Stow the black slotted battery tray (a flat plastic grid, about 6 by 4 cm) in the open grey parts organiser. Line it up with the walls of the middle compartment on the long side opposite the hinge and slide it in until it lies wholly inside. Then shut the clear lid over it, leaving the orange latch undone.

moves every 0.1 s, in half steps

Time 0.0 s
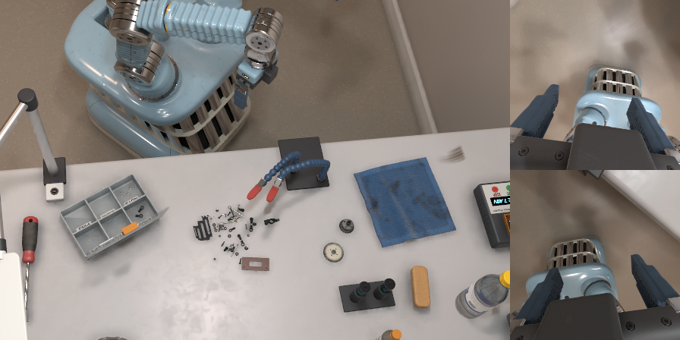C563 R534837474500600500441500419094e463806497 L594830555500600500441500419094e548806612

R498498501500500500487 L498498501
R487494477495506497500
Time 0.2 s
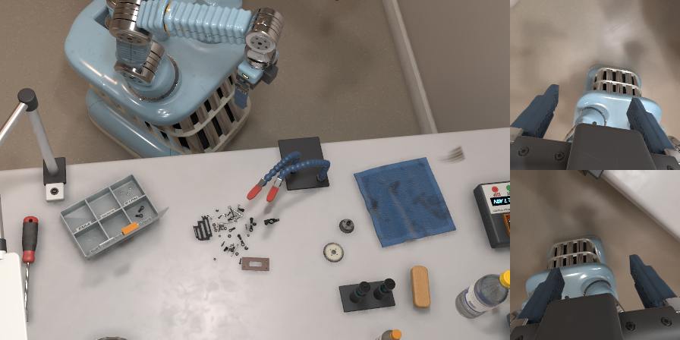C563 R534837473500600500441500419083e463806497 L594830556500600500441500419094e548806612

R467488439488516492479
R455484414486522488500
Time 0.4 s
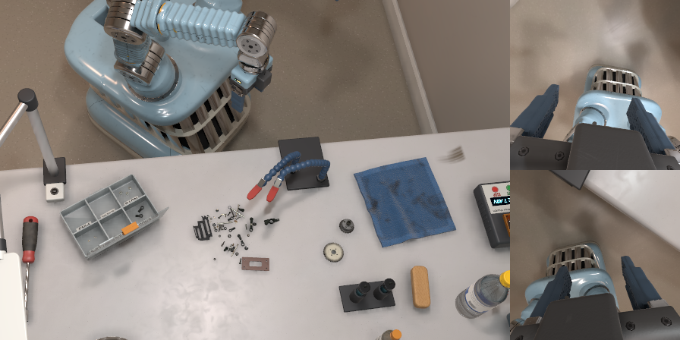C563 R530836465504600495436498424069e460806497 L593830556500600500441500419094e548806612

R450484404483524488487
R451486406483524488500
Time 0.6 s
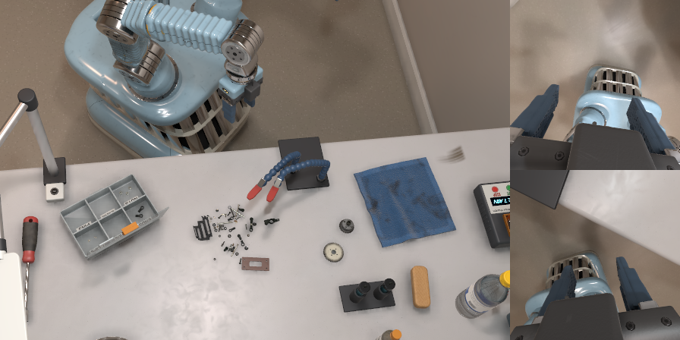C563 R526835458506599490431497428056e457806498 L593830556500600500441500419094e548806612

R450484407483526488488
R451484409483526488500
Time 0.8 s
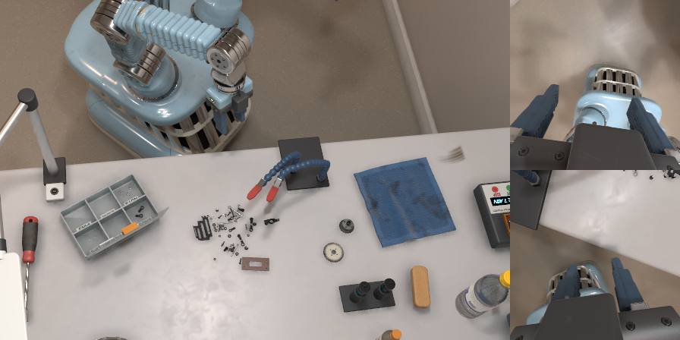C563 R520833445510598482422497437044e454806498 L593830556500600500441500419094e548806612

R451484406481524489487
R451484406481524489500
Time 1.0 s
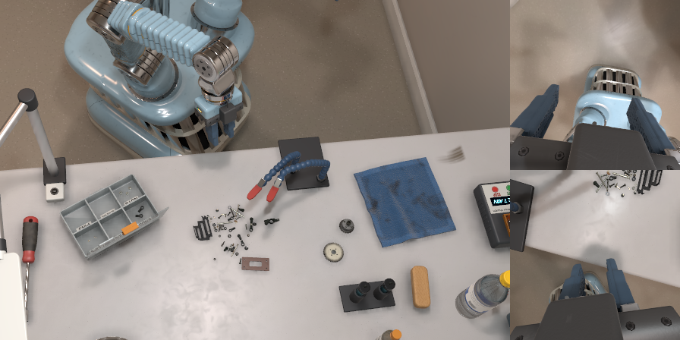C563 R515832435512596475417496444031e452807498 L593830555500600500441500419094e548806612

R452484408483524488487
R454486409483524488500
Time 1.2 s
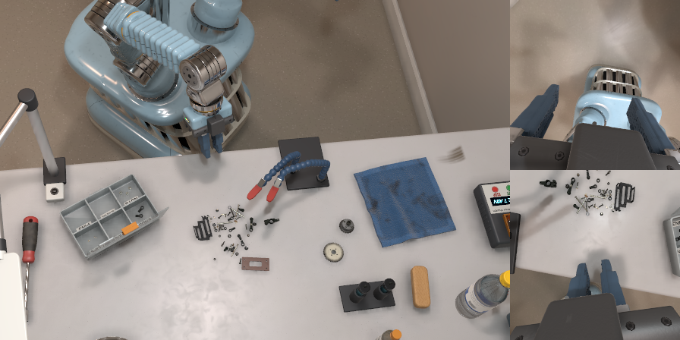C563 R510831425514594468412497452019e451807497 L593830555500600500441500419094e548806612

R458488411483522488494
R467494416484520490500
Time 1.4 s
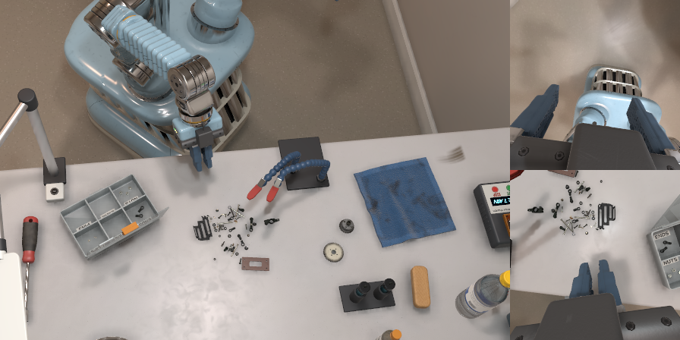C563 R506830418515592463409498458013e451807496 L593830555500600500441500419094e548806612

R478500421485518491500
R490508426487516493500
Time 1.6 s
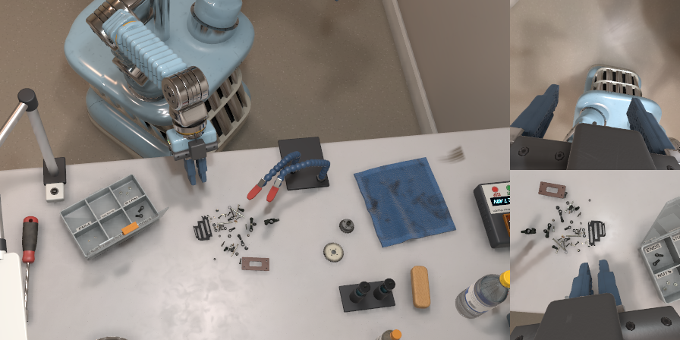C563 R504830409515590458407499464013e452808495 L593830555500600500441500419094e548806612

R499514432489514493500
R504512451492510496500
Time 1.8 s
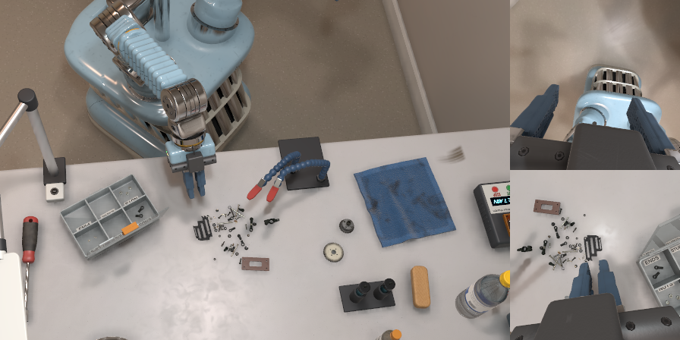C563 R503832400515587453405500470013e454809492 L593830555500600500441500419094e548806612

R503506478
hold
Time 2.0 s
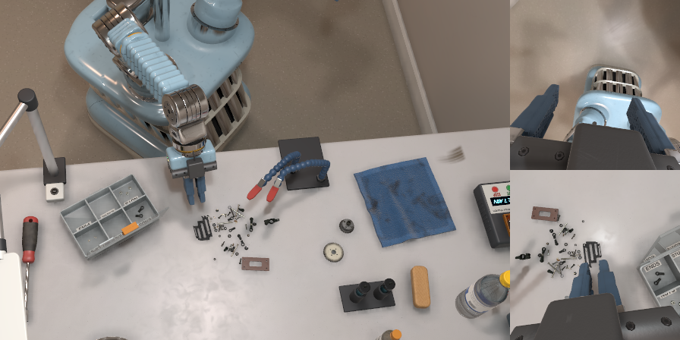C563 R503833399514587452404500471013e456809491 L593830555500600500441500419094e548806612

R500496503
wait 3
R501494504
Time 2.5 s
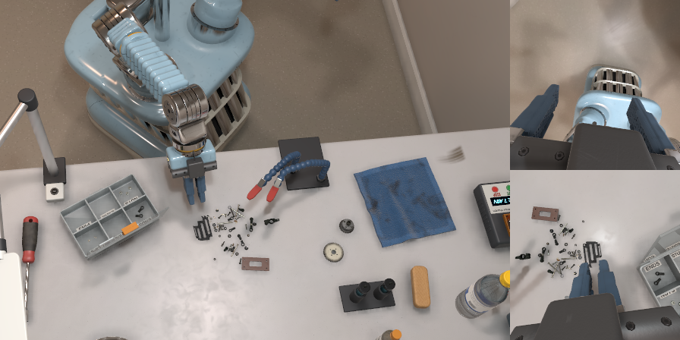C563 R504833399514587452404500471013e456809491 L593830555500600500441500419094e548806612

hold
R500494503
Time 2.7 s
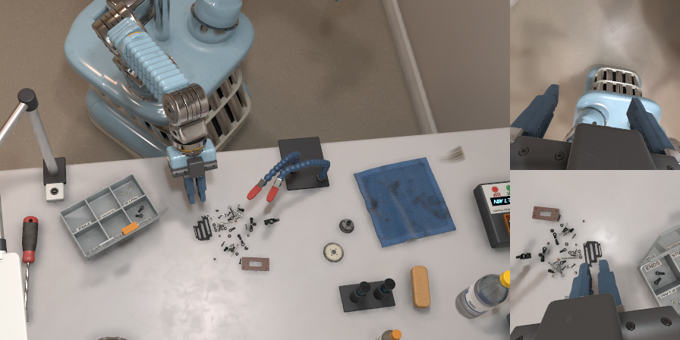C563 R504833399514587452404500471013e456809491 L593830555500600500441500419094e548806612

hold
hold
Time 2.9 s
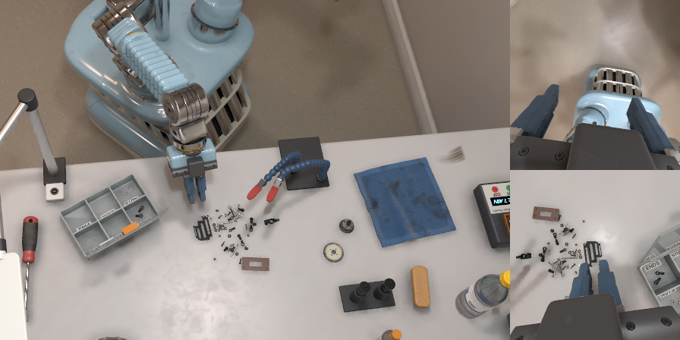C563 R504832399514587452404500471013e456809491 L593830555500600500441500419094e548806612

R499520493
R499542483
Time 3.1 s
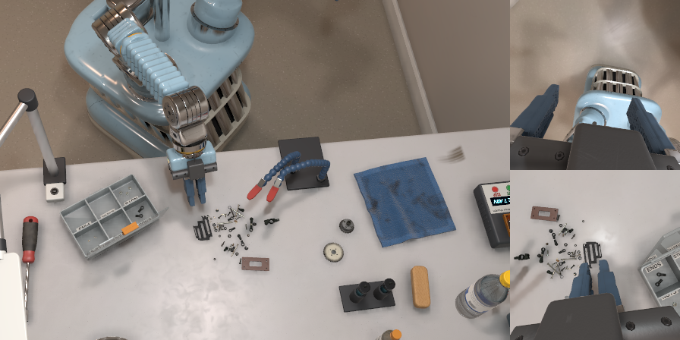C563 R504834398514587452404500471013e455809491 L593830555500600500441500419094e548806612

R497554477
R497554477
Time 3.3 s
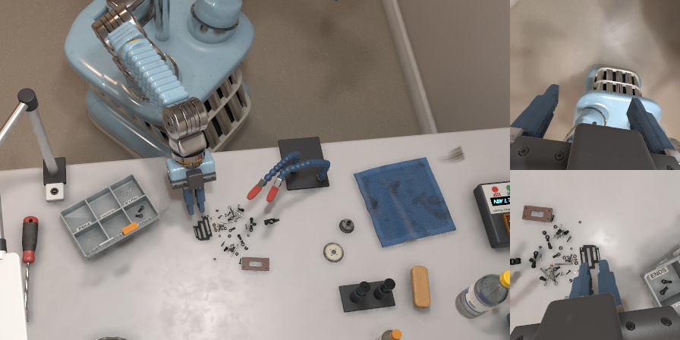C563 R503842395514587452404500471013e455809490 L593830555500600500441500419094e548806612

R498554478
R499550480
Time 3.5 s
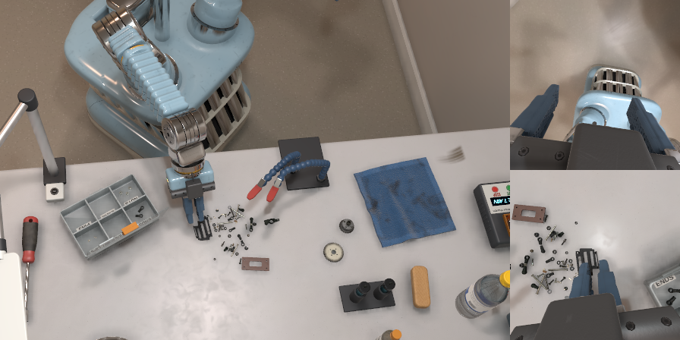C563 R504846393514587452404500471013e456810489 L593830555500600500441500419094e548806612

R499542483
R500532487
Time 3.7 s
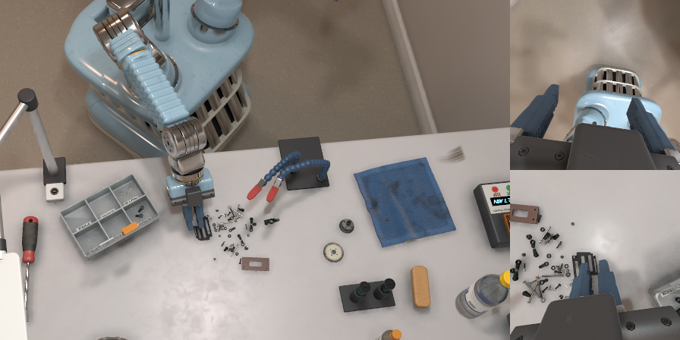C563 R504851391514587452404500471013e456810488 L593830555500600500441500419094e548806612

R499520493
R500512497
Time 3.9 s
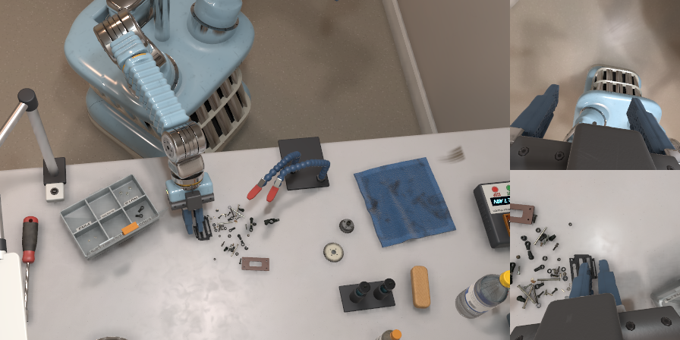C563 R504855390514587452404500471013e456811488 L593830555500600500441500419094e548806612

R502506499
hold
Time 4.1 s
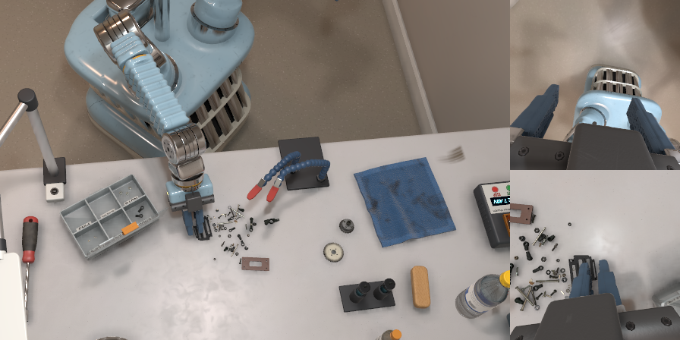C563 R504855390514587452404500471013e456811488 L593830555500600500441500419094e548806612

hold
R500496503500502500496
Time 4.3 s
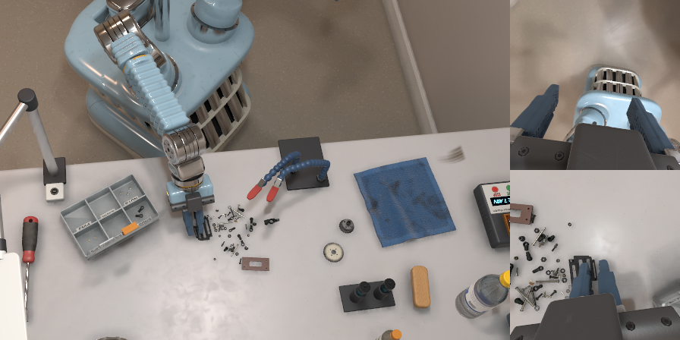C563 R504855390514587452404500471013e457811488 L593830555500600500441500419094e548806612

hold
R500496503500500500497
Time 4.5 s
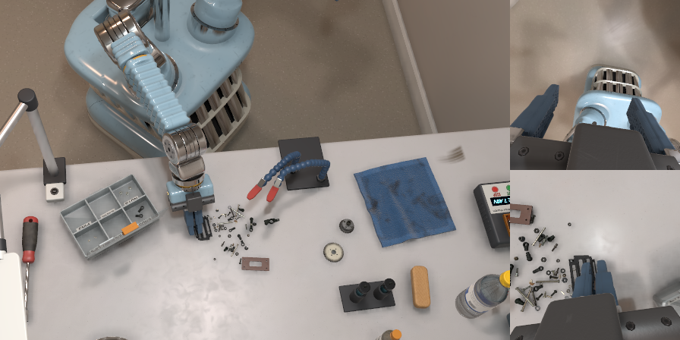C563 R504855390514587452404500472002e457811488 L593830555500600500441500419094e548806612

hold
R498496501500500500497
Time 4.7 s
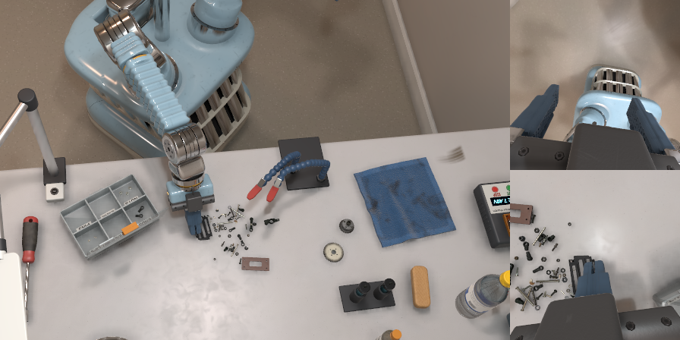C563 R504855390514587452404500471002e457811488 L593830555500600500441500419094e548806612

hold
hold
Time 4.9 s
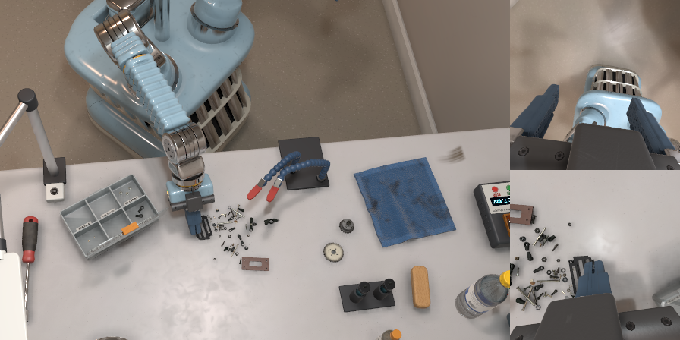C563 R504855390514587452404500471001e457811488 L593830555500600500441500419094e548806612

R498498501500500500504
hold
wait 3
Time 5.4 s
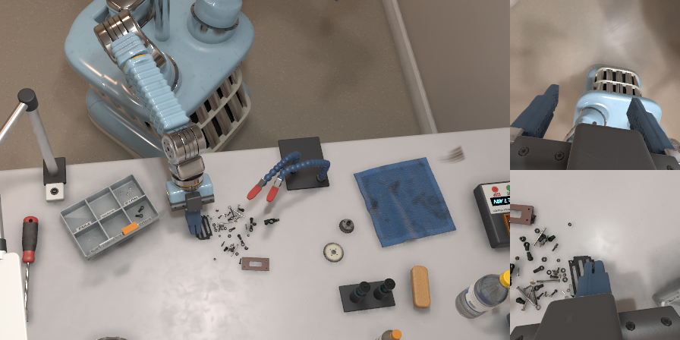C563 R504855390514587452404500471001e457811488 L593830555500600500441500419094e548806612

R493484508
R487470516500498500500
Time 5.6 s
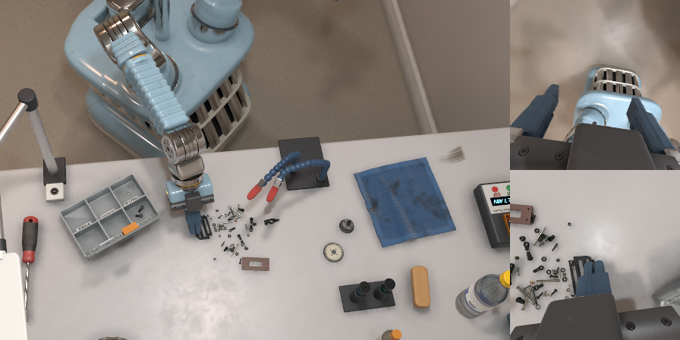C563 R504855390514587452404500471002e456811488 L593830555500600500441500419094e548806612

R477464529501498502500
R465464540504498502500
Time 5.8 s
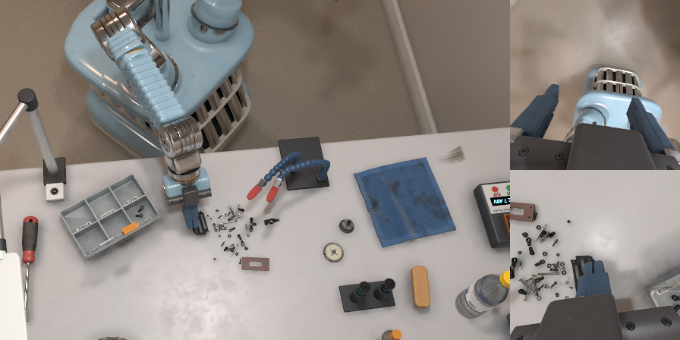C563 R501851393514587453404500471001e454810490 L593830555500600500441500419094e548806612

R454466549504496502500
R448466551504494502500
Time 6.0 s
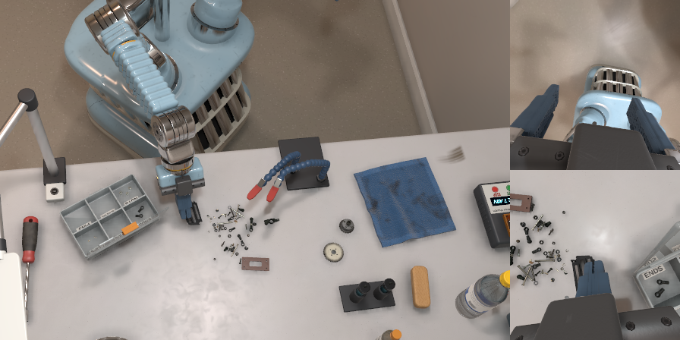C563 R497848398514588454405500469001e450808494 L593830555500600500441500419094e548806612

R442470546508492504500
R433474535512490506500
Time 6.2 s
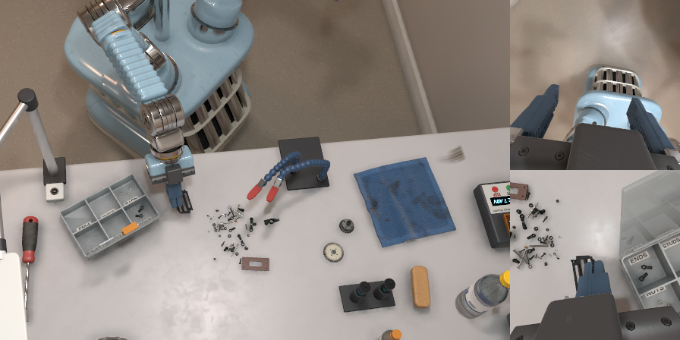C563 R492845401515588455405499467001e446807498 L593830555500600500441500419094e548806612

R421480519515484509500
R414484504519480511500
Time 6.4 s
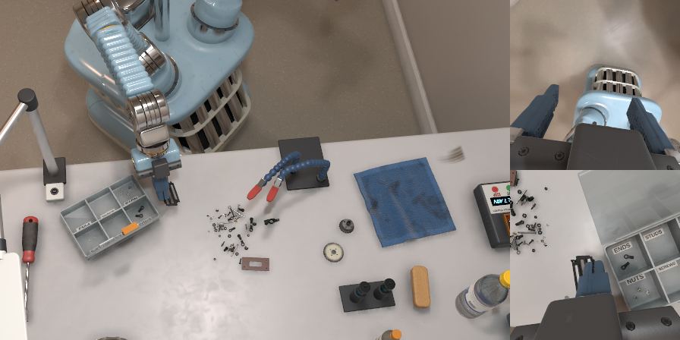C563 R483843405514591462408498462001e444807499 L593830555500600500441500419094e548806612

R405486493523476513500
R404488489523476513500
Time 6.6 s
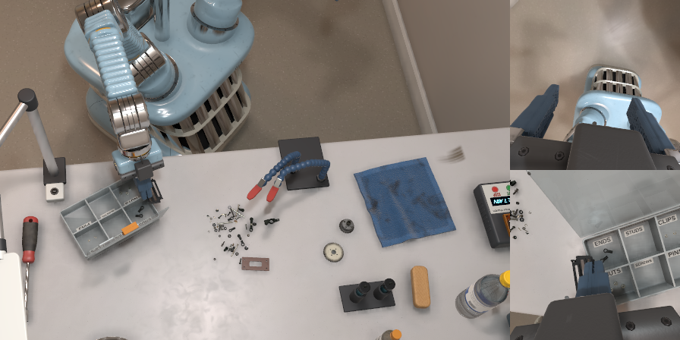C563 R476842404514594468410498456001e446808496 L593830555500600500441500419094e548806612

R409490488521476511500
R414494489521478511500
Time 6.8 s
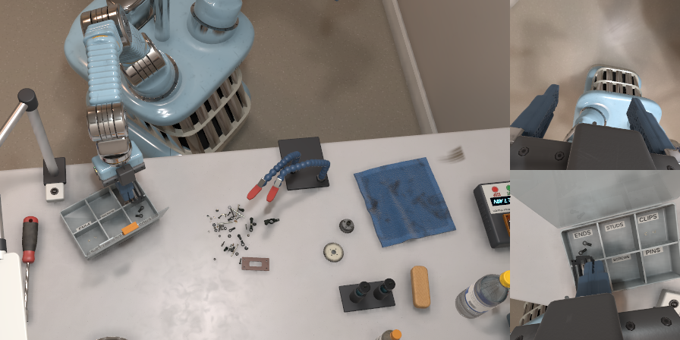C563 R463841403512597479416499446001e449810490 L593830555500600500441500419094e548806612

R423500490519482511500
R434504491513486510500
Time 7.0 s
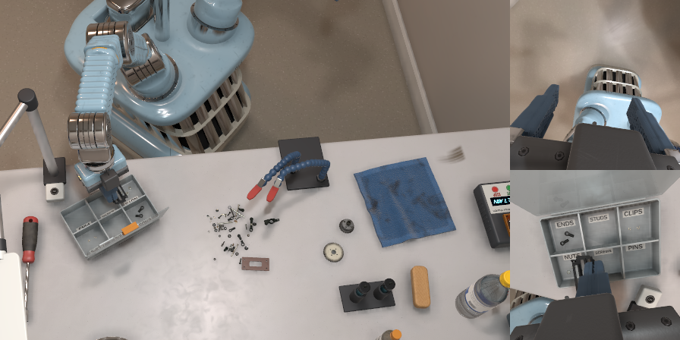C563 R457841402510598486419500441001e451814482 L593830555500600500441500419094e548806612

R461502495507492505500
R487500500
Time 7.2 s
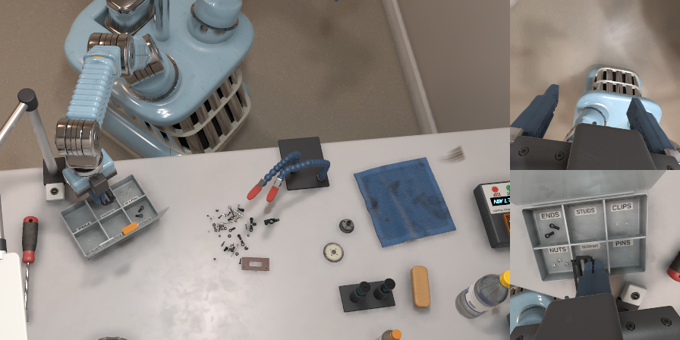C563 R450842401508599491422500437001e452817479 L593830555500600500441500419094e548806612

hold
hold
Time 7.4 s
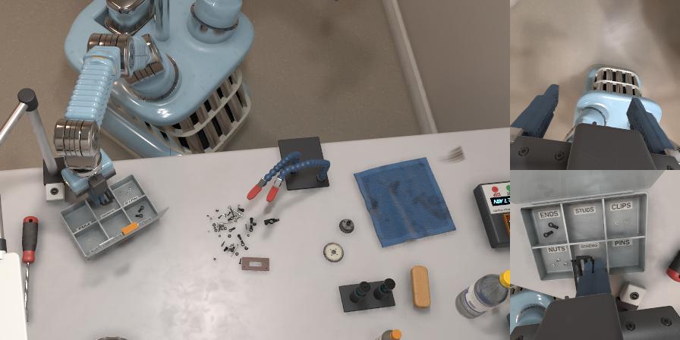C563 R450842401508599491422500437001e451816479 L593830555500600500441500419094e548806612

R503506495502500503500
R506516488507498505500
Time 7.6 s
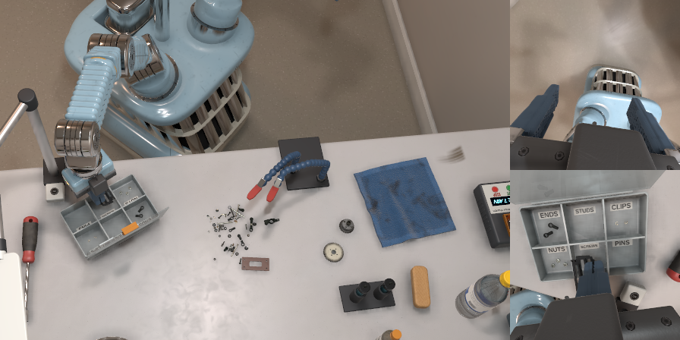C563 R450842400507599491422500437001e452817478 L593830555500600500441500419094e548806612

R506524488507498505500
R503524495505500503500
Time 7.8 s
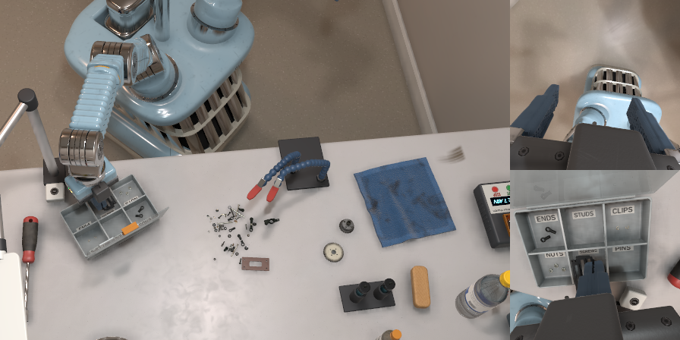C563 R451845398505600494423500436001e453819475 L593830555500600500441500419094e548806612

R502520499
R503518500500500500500
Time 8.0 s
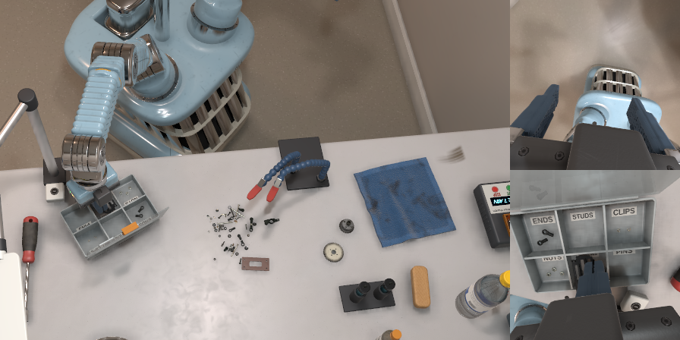C563 R451848398504600495423501437001e453819475 L593830555500600500441500419094e548806612

R503512500493500495500
R502506503485500491500
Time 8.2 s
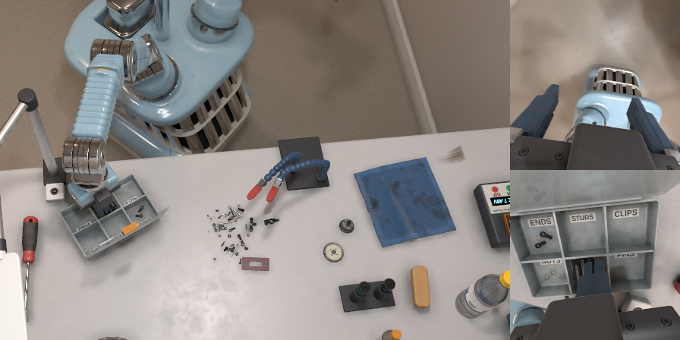C563 R451850398506600494423500437001e453818477 L593830555500600500441500419094e548806612

R499502506479500486500
R498500507476500483500
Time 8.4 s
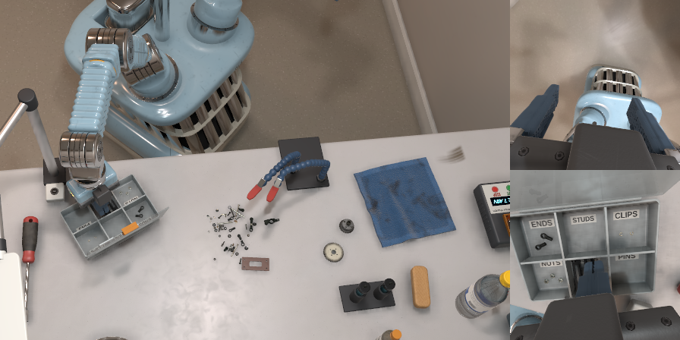C563 R452851398510599487423499437001e450814483 L593830555500600500441500419094e548806612

R498500507475500481500
R498498507476500483500
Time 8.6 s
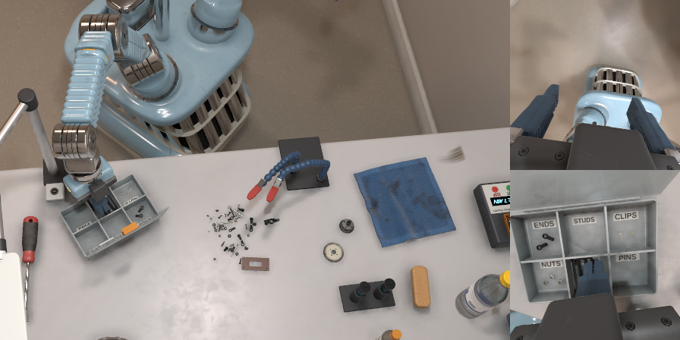C563 R451851399517596478423499437001e446811490 L593830555500600500441500419094e548806612

R499496506484500490500
R498496504493500498510
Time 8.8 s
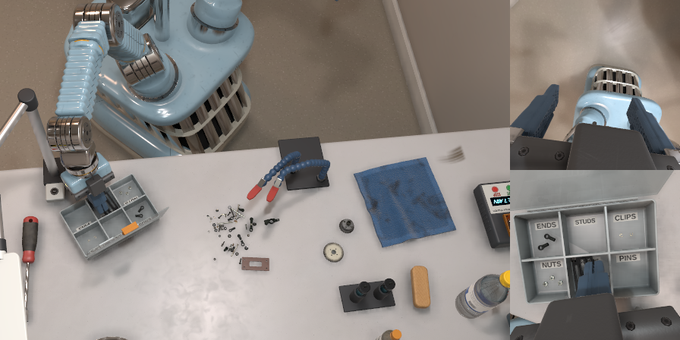C563 R451851399521594473423499437001e443809494 L593830555500600500441500419094e548806612

R500496503498500501507
R500496503500500500500
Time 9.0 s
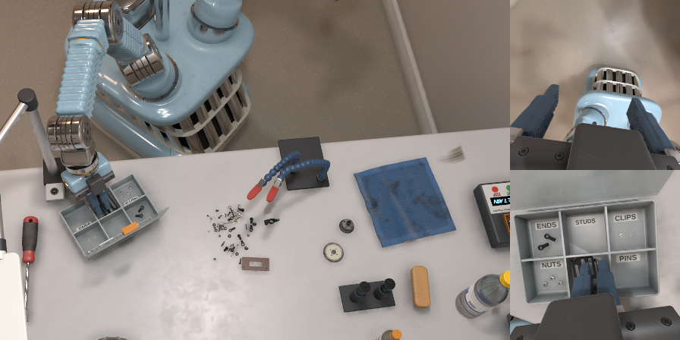C563 R451851399521594471423498437010e443809495 L593830555500600500441500419094e548806612

hold
hold
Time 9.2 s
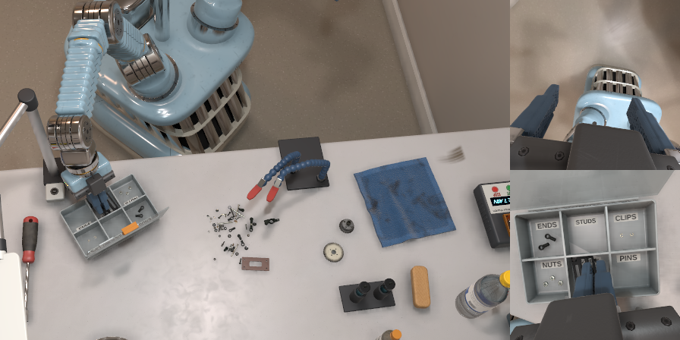C563 R451851399521593471423498437006e443809495 L593830555500600500441500419094e548806612

hold
hold
R506480501500502497500
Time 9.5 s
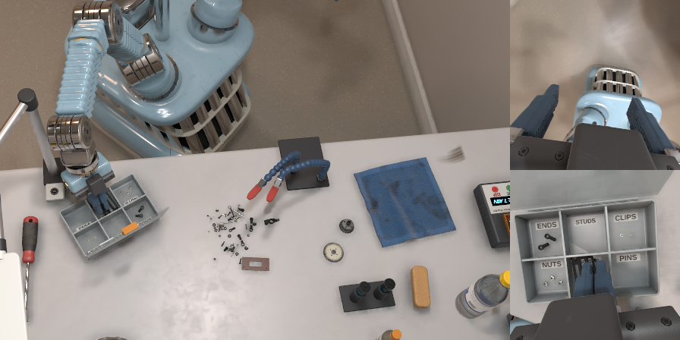C563 R451851399521593471423498437006e443809495 L593830555500600500441500419094e548806612

R512464499501508494507
R518456496503520488500
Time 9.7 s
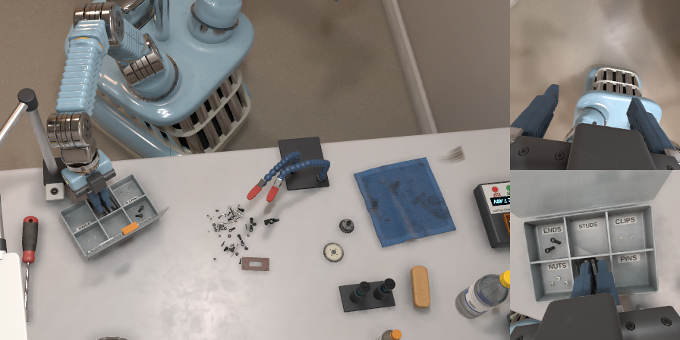C563 R453847399522593471420501440013e444809494 L593830555500600500441500419094e548806612

R525456496505532481511
R532458492509546473500
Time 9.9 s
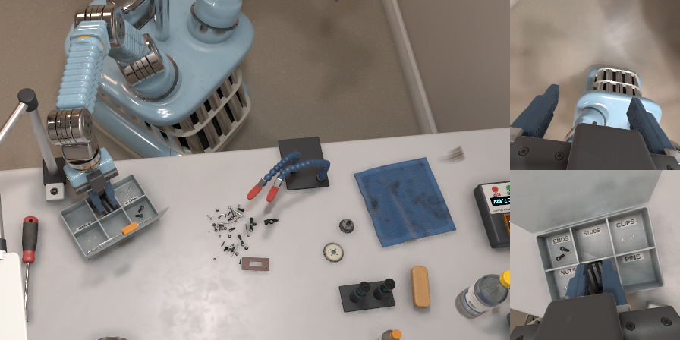C563 R456843398526592470413509451021e444810493 L593830555500600500441500419094e548806612

R537460491511556466509
R538460490510562461500
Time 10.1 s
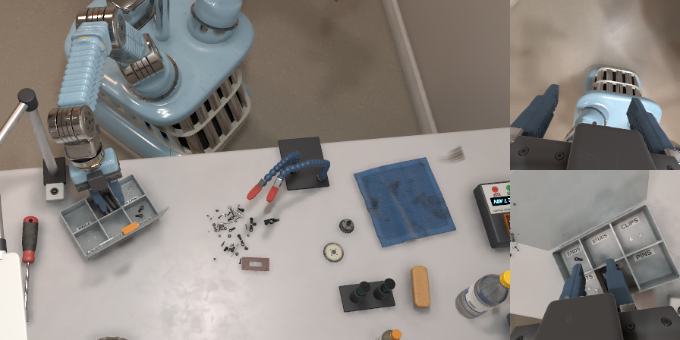C563 R460839397531590468407522472030e445810492 L593830555500600500441500419094e548806612

R538460490510564461509
R538458487512564460500
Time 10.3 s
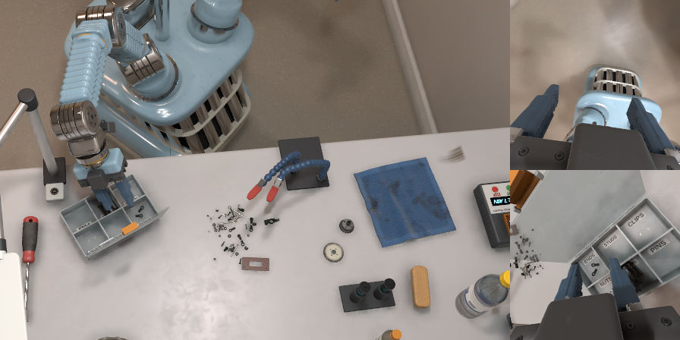C563 R464835395535586464407536496039e445810492 L593830555500600500441500419094e548806612

R536458487512564460509
R536458487512564460500
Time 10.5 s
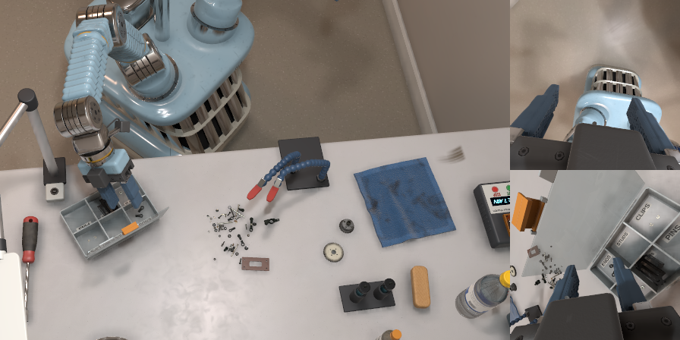C563 R468831394538583459415549519048e445810493 L593830555500600500441500419094e548806612

R534460488510562461507
R534464486510560464500
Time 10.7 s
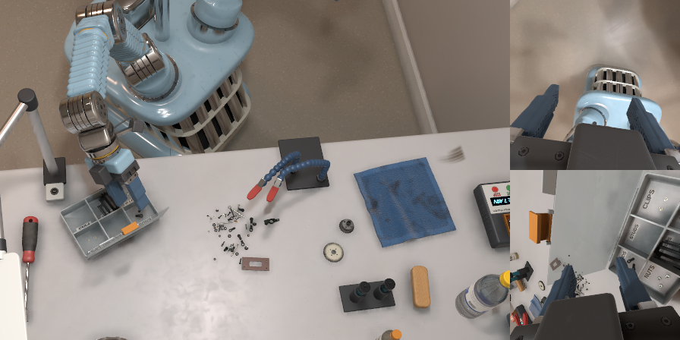C563 R471828392539580455425556534055e445809494 L593830555500600500441500419094e548806612

R532466482510556467500
R530470476508546471500
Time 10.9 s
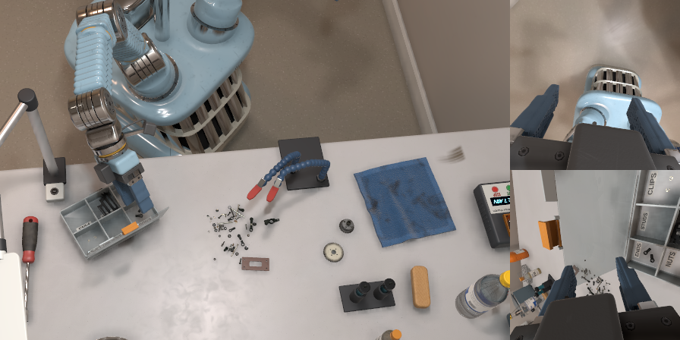C563 R475824390539576448445564553055e445809494 L593830555500600500441500419094e548806612

R526478475505536478500
R515488483503520488500
